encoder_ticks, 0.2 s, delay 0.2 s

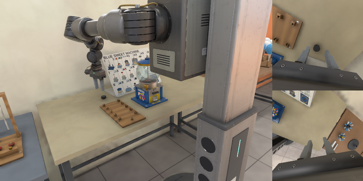R joints 151 54 -131 128 -80 20 -68, 424 -400 382, 19 -8 -98, 67 -72 19, 37. L joints 91 19 -117 69 -65 10 67, 616 225 86, 0 0 -100, 97 26 0, 50. Torso joints 741. Base. Camera -448 605 497, 79 -49 -37, -55 -84 -7
3761,2661,562,3506,1143,2281,1273,37,3083,2259,720,2829,1304,2165,2811,50,741,0,0,2048

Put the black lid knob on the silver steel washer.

3762,2661,563,3508,1142,2281,1274,37,3023,2208,708,2740,1338,2160,2789,50,741,0,0,2048
